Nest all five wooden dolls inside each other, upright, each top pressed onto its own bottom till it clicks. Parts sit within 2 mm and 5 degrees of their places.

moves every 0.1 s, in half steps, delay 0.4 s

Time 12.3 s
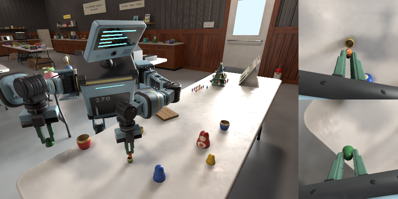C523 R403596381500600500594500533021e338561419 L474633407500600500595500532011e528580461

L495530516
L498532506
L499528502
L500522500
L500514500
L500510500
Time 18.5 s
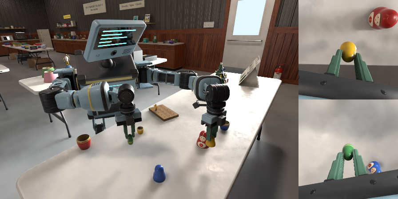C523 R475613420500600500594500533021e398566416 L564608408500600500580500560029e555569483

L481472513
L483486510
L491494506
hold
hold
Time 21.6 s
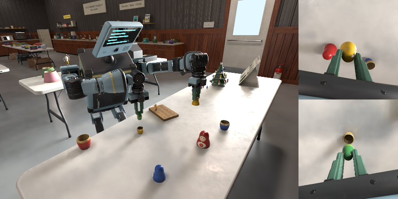C523 R483619469500600500588500548021e408568447 L564594470500600500570500572029e552561543

R500512500
hold
hold
hold
R500510503
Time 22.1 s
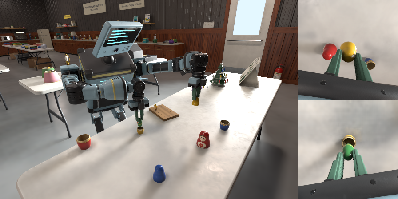C523 R482627469500600500588500548021e408573447 L563594470500600500570500572029e552561543

R502522507
R501534506
R499540502
R500538500
R501528498
R500520500
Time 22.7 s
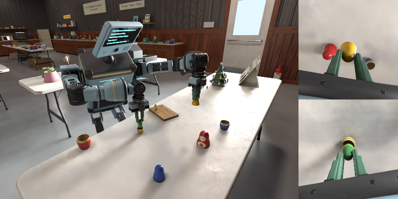C523 R483633470500600500588500548021e409575447 L564594470500600500570500572029e552561543

R500514500
R500508500
R500506500
hold
hold
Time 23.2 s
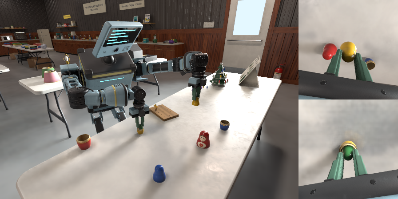C523 R483639470500600500588500548021e409579447 L563594470500600500570500572029e552561543

R500504500500500500515
hold
hold
hold
R500496500 L497500500
R500478500 L481502499
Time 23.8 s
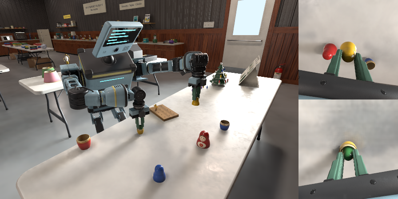C523 R483640470500600500588500548036e409579447 L563594470500600500570500572029e552561543

R498458499 L460506498
R492438497 L436512496
R480424493 L418516494
R463418486 L403518494
R445418477 L396520493
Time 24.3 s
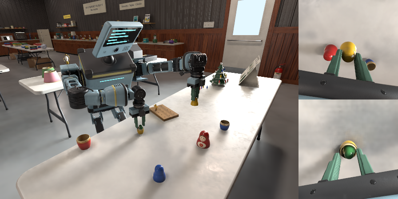C523 R483635470500600500588500548036e408577447 L559595470500600500570500572029e552562543

R432428470 L396522493499500502500
R426436469e429464478 L396524493
R422442468e424464479 L399526493
R417448464 L399528493
R414454462 L398532495e477506464
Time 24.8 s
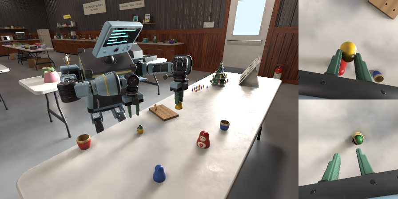C523 R471614465501600500588499548036e397567442 L533600468501600500569500572029e551565540

R411458462 L399534493e474508461
R411462462 L403538494e471514459
R409466461e408480504 L406544496e469518460
R408472460e403476511 L426542496
R409480461e406492513 L448538497
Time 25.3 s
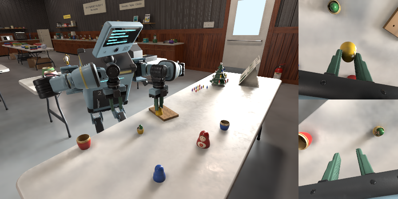C523 R446599454501600500588499548036e374560438 L503610466501600500569500572029e545567531

R426490469e426502513 L471532499
R445502477 L486530499
R465510484 L496516499499500502500
R477516491
hold
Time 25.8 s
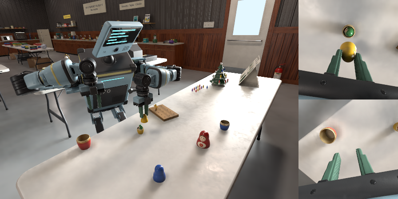C523 R424594445501600500588499548036e349557441 L488619466501600500569499572029e539572523

R497504498
hold
hold
hold
hold
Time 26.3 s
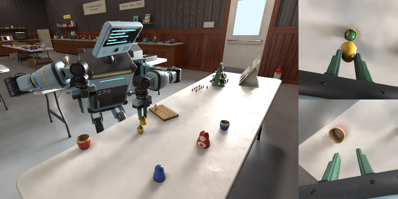C523 R419596442500600500588500548036e344560442 L488621466500600500569500572029e539573523

L491504509
L483508517
L476518522
L478526523
L487534515
L495534504
L500530500
L500522500
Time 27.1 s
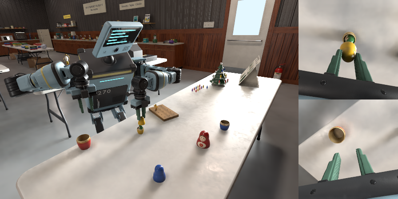C523 R419596442500600500588500548036e344560442 L483625470500600500569500572029e539575523

L500516500
L500512500
L500508500
L500506500
hold
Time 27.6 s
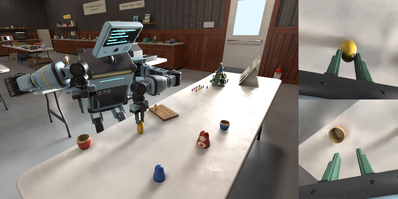C523 R419596442500600500588500548036e344560442 L483632470500600500569500572029e539579523

hold
L500484500
L503460500
L511436498
L523422499
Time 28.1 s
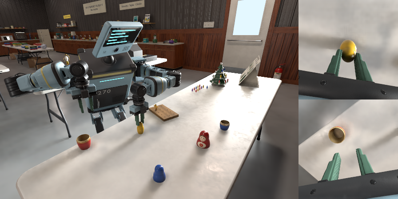C523 R419596442500600500588500548036e344560442 L483633470500600500569500572029e539580523

L540416499
L558418498e520452527
L574426497
L578438498
L570458499
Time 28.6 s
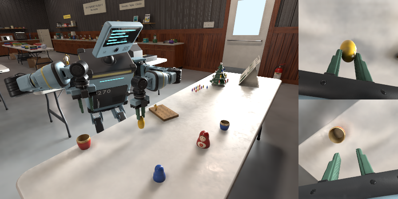C523 R419596442500600500588500548036e344560442 L488616470500600500569500572029e541572525

L556476498
L541490498
L528498498
L514502501
L504502501
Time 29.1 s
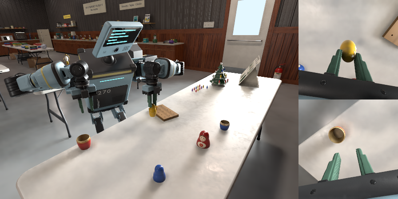C523 R419596442500600500588500548036e344560442 L505602470500600500569501572029e547565533

hold
hold
hold
L500500500 B501500501
B509503506
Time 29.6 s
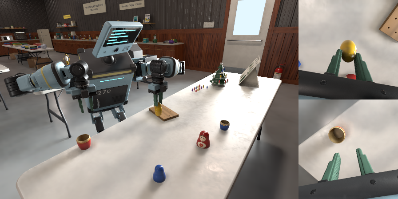C523 R419596442500600500588500548036e344560442 L510602470500600500570500572029e548565535

B523507516
B537512527
L508506493502500501500 B547515534
B551517537
B548516535
B540513530
R498498503 L498498503 B528509520
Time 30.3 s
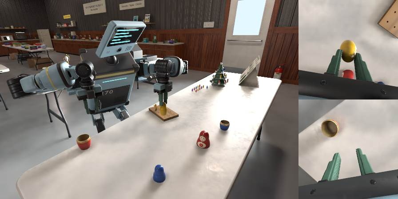C523 R439596433500600500584500554036e364560426 L528601467500600500564500577029e561565534

B512504509
hold
hold
hold
hold
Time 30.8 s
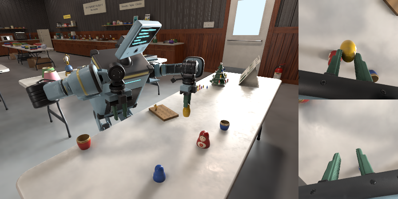C523 R467596422500600500578500562036e393559409 L553602464499600500557500582029e578565535

hold
hold
hold
hold
L519502501
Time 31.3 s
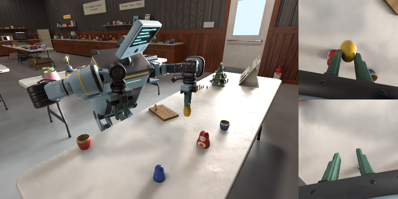C523 R466596423500600500578500562036e392559410 L551602465500600500557500582029e577565535

L540504507
L562508510
L576510511
L589512513
L594512514
